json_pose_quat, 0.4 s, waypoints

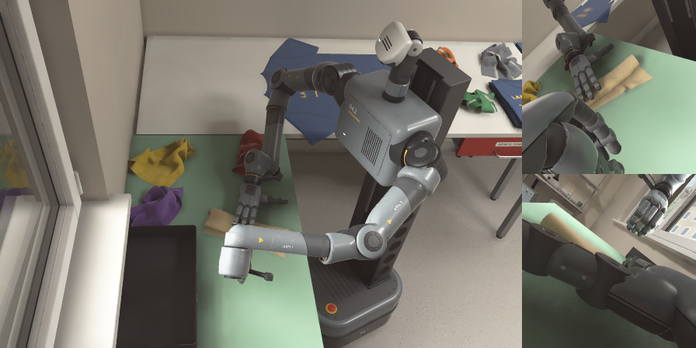R 455 -85 746, 27 34 -90, 58 69 43, 96, tips 124 1 32, 33 144 95, 6 153 101, -22 145 97. L 621 162 882, 3 3 -100, 58 82 4, 7, tips 17 -35 124, 25 -58 125, 6 -58 124, -14 -59 121. Base. Camera 1052 847 2133, -39 -58 -72, -87 48 8
{"right": {"position": [0.455, -0.085, 0.746], "rotation": [0.072, 0.332, 0.917, 0.211], "gripper": 0.096, "thumb": [0.124, 0.001, 0.032], "index": [0.033, 0.144, 0.095], "middle": [0.006, 0.153, 0.101], "ring": [-0.022, 0.145, 0.097]}, "left": {"position": [0.621, 0.162, 0.882], "rotation": [0.008, 0.302, 0.953, 0.020], "gripper": 0.007, "thumb": [0.017, -0.035, 0.124], "index": [0.025, -0.058, 0.125], "middle": [0.006, -0.058, 0.124], "ring": [-0.014, -0.059, 0.121]}, "base": [0.000, 0.000, 0.000]}

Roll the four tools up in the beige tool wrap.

{"right": {"position": [0.456, -0.084, 0.744], "rotation": [0.071, 0.332, 0.917, 0.208], "index": [0.034, 0.143, 0.096], "middle": [0.006, 0.152, 0.102], "ring": [-0.022, 0.144, 0.097]}, "left": {"rotation": [0.009, 0.302, 0.953, 0.021], "thumb": [0.017, -0.034, 0.124], "index": [0.025, -0.059, 0.125], "middle": [0.006, -0.058, 0.125], "ring": [-0.014, -0.058, 0.121]}}
